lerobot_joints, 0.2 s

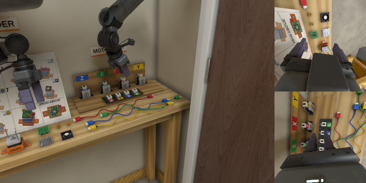R joints 86 38 -129 115 -51 -51 20, 447 -240 146, 50 -16 -85, -59 -78 -20, 27. L joints -37 3 -33 130 -14 -100 -27, 131 20 136, -17 -20 -97, -92 -33 23, 94. Torso joints 747. Base. Camera -428 -457 479, 88 16 -44, 16 -99 -2
{"right_j1.pos": 86.3, "right_j2.pos": 38.4, "right_j3.pos": -129.3, "right_j4.pos": 115.0, "right_j5.pos": -50.8, "right_j6.pos": -50.9, "right_j7.pos": 20.3, "right_grip.pos": 28, "left_j1.pos": -37.0, "left_j2.pos": 2.7, "left_j3.pos": -32.7, "left_j4.pos": 130.0, "left_j5.pos": -13.7, "left_j6.pos": -100.0, "left_j7.pos": -27.0, "left_grip.pos": 100, "t1.pos": 746.9, "forward.pos": 0.0, "left.pos": 0.0, "turn_left.pos": 0.0}

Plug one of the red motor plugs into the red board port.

{"right_j1.pos": 83.3, "right_j2.pos": 38.8, "right_j3.pos": -127.7, "right_j4.pos": 113.4, "right_j5.pos": -52.4, "right_j6.pos": -53.5, "right_j7.pos": 20.2, "right_grip.pos": 28, "left_j1.pos": -36.5, "left_j2.pos": 3.0, "left_j3.pos": -32.7, "left_j4.pos": 128.9, "left_j5.pos": -13.5, "left_j6.pos": -97.3, "left_j7.pos": -25.9, "left_grip.pos": 57, "t1.pos": 747.0, "forward.pos": -0.1, "left.pos": -0.1, "turn_left.pos": 0.0}
